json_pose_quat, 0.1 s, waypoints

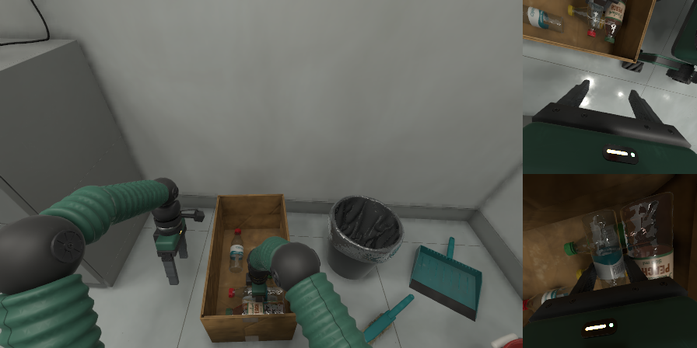R 492 18 100, 0 1 -100, -100 -3 0, 57. L 453 254 380, -27 -1 -96, -96 -3 27, 87. Base. Camera 116 3 1067, 74 1 -67, 2 -100 0
{"right": {"position": [0.492, 0.018, 0.100], "rotation": [0.003, -0.717, 0.697, 0.002], "gripper": 0.057}, "left": {"position": [0.453, 0.254, 0.380], "rotation": [0.100, 0.712, -0.689, -0.096], "gripper": 0.087}, "base": [0.000, 0.000, 0.000]}

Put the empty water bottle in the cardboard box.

{"right": {"position": [0.491, 0.018, 0.100], "gripper": 0.076}, "left": {"position": [0.453, 0.254, 0.379], "rotation": [0.099, 0.712, -0.689, -0.095]}}
